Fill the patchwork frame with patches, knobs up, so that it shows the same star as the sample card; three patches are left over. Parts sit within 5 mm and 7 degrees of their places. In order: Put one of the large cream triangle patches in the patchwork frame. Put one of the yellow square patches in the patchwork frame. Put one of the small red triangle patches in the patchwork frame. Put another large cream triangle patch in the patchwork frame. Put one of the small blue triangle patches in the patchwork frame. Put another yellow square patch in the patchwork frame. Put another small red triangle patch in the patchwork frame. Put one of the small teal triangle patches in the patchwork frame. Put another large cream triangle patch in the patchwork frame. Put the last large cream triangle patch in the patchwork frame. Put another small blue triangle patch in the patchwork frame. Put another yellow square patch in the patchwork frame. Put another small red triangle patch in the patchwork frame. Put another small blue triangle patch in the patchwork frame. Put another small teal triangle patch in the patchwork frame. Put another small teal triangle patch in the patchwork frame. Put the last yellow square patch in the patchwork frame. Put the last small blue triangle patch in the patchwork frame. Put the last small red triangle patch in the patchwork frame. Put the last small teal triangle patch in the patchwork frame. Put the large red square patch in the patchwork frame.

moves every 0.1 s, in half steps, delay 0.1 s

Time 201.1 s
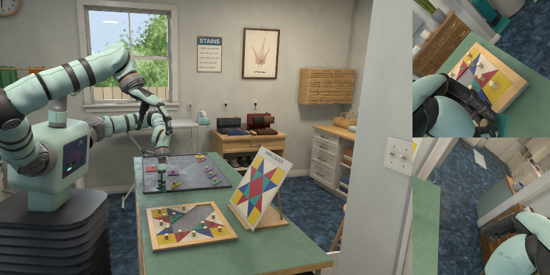C513 R464541444500600500591500459081t513490603i518589604m503590605e384524416 L456618531501600498470502595005t513471604i520455605m505452605e430564628

L545496384497444495500
L545496384498444493500
L546496384498444493500
L546498386498444493500
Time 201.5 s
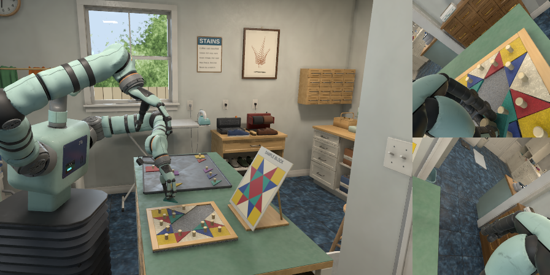C513 R464541444500600500591500459081t513490603i518589604m503590605e384524416 L466618505503600499434503575005t513471604i520455605m505452605e441562601

L542512392498446493500
L537528402498450493500
L525530430497464495500
L514522458499480496500
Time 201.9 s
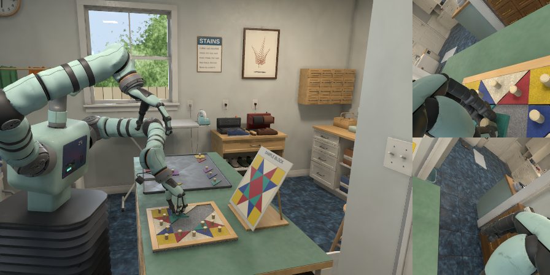C513 R464541444500600500591500459081t513490603i518589604m503590605e384524416 L475622485506600501412505547005t513471604i520455605m505452605e440565569

L507512483499490496500
hold
hold
L497498503
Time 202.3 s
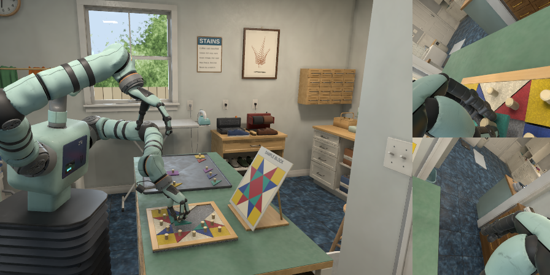C513 R464541444500600500591500459081t513490603i518589604m503590605e384524416 L477625479507600501408507538005t513471604i520455605m505452605e437568560

L498500501
L498512501498502499500
L495526503499504498500
L496528505499504498500
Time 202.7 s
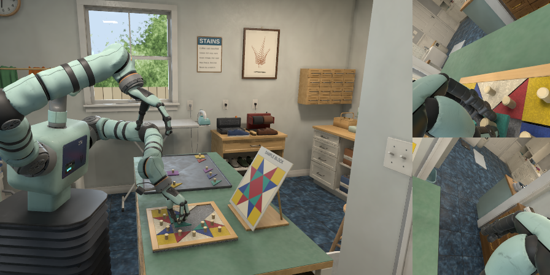C513 R464541444500600501591500459081t513490603i518589604m503590605e384524416 L477628479508600500408507539005t513471604i520455605m505452605e437569560

L497520503
L496510501
hold
L496500499
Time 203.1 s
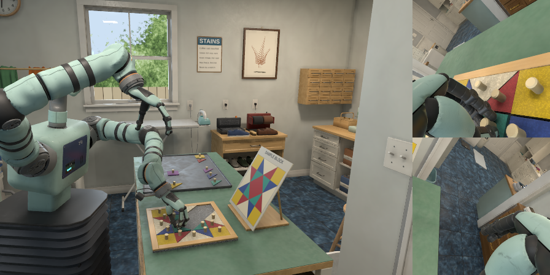C513 R464541444500600500591500459081t513490603i518589604m503590605e384524416 L477632479509600500409508541005t513471604i520455605m505452605e438572560

hold
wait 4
L497496503
hold
L499496504
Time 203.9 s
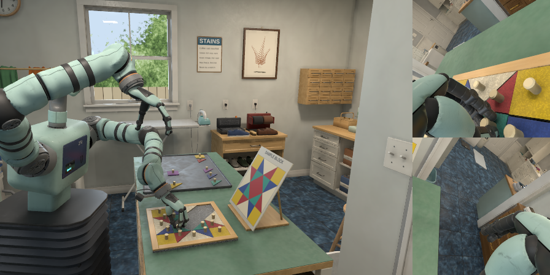C513 R464541444500600500591500459081t513490603i518589604m503590605e384524416 L477633478509600500409508541005t513471604i520455605m505452605e437573560

hold
hold
L497498503t501499500
Lt500499500
Lt500501500i500499500m500499500
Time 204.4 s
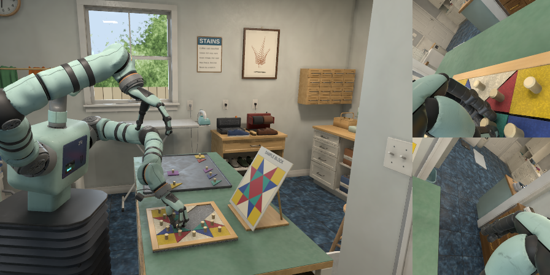C513 R464541444500600500591500459081t513490603i518589604m503590605e384524416 L477633479509600500409508541005t513471604i520455605m505452605e437573560

Lt500501500i500498500m500498500
L498494501t500502500i500497500m500497500
Lt500503500i500497500m500497500
L498494501t500504500i500493500m500495500
L497490503t500503500i500493500
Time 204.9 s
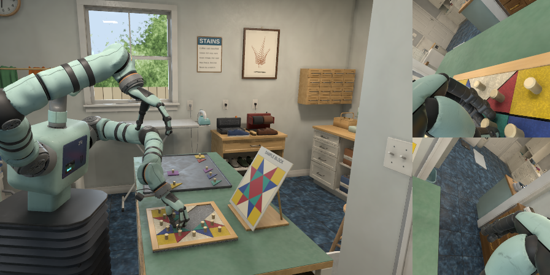C513 R464541444500600500591500459081t513490603i518589604m503590605e384524416 L477632478509600500409508540010t513473604i520453605m505449605e437573560

L499480504
L499468502
L498462501
L495462503
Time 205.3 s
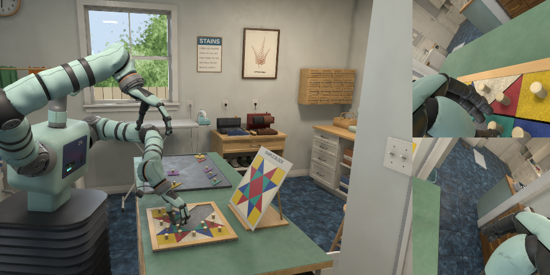C513 R464541444500600500591500459081t513490603i518589604m503590605e384524416 L477629479509600500409508540018t513476604i520446605m505445605e438571561

L497476503
hold
hold
hold
